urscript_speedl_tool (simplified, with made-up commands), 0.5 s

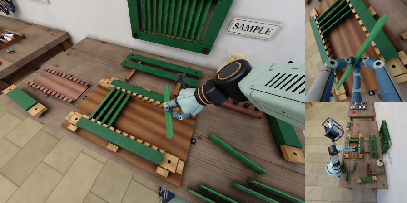R 70 404 230, -52 84 17, 86 50 14, 4, tips 0 -12 146, 7 6 144, -6 6 144. Base. Head 23 56. Camera 517, 0 83 56, 100 0 0

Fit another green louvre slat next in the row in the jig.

speedl(in_tool([0.029, -0.189, 0.140, 0.41, 0.09, 0.78]), a=5)
rq_move(255)
set_thumb([0.000, 0.000, 0.000])
set_index([0.000, 0.000, 0.000])
set_middle([0.000, 0.000, 0.000])
set_base([0.000, 0.000, 0.000])
set_head([0.00, 0.00])
